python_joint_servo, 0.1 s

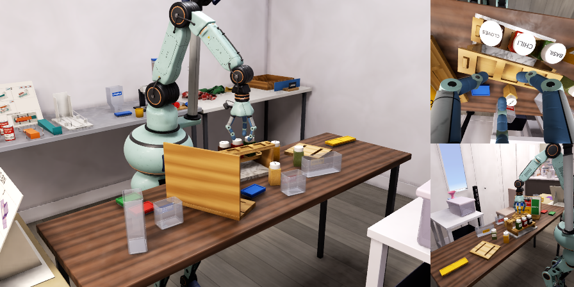R joints -19 12 119 -3 42 -47, 375 132 986, 0 1 -100, 39 92 1, 57, tips 0 -36 147, 31 18 146, -32 18 147. Torso joints 282. Base. Camera 1535 -922 1470, -75 59 -31, 62 78 -2
arm.servo_j([-0.326, 0.213, 2.072, -0.046, 0.732, -0.814])
arm.gripper.move(0.057)
arm.move_thumb(0.000, -0.036, 0.147)
arm.move_index(0.031, 0.018, 0.146)
arm.move_middle(-0.032, 0.018, 0.147)
torso.move(0.282)
base.move(0.000, 0.000, 0.000)

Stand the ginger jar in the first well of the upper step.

arm.servo_j([-0.331, 0.314, 1.945, -0.046, 0.755, -0.489])
arm.move_thumb(0.000, -0.037, 0.147)
arm.move_index(0.031, 0.019, 0.146)
